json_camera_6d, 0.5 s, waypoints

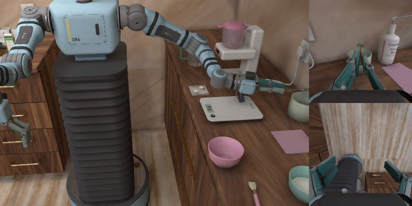R -452 126 851, 1 85 53, -100 5 -7, 120. L 479 -53 1079, 97 19 -15, -23 53 -82, 8. Camera 640, -1 -85 -53
{"right": {"position": [-0.452, 0.126, 0.851], "rotation": [0.088, 0.531, -0.843, -0.996, 0.052, -0.071], "gripper": 0.120}, "left": {"position": [0.479, -0.053, 1.079], "rotation": [0.074, -0.828, -0.556, -0.225, 0.529, -0.818], "gripper": 0.008}}

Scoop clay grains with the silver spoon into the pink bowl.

{"right": {"position": [-0.452, 0.127, 0.850], "rotation": [0.087, 0.531, -0.843, -0.996, 0.052, -0.071], "gripper": 0.120}, "left": {"position": [0.419, -0.031, 1.046], "rotation": [0.072, -0.829, -0.555, -0.226, 0.529, -0.818], "gripper": 0.001}}
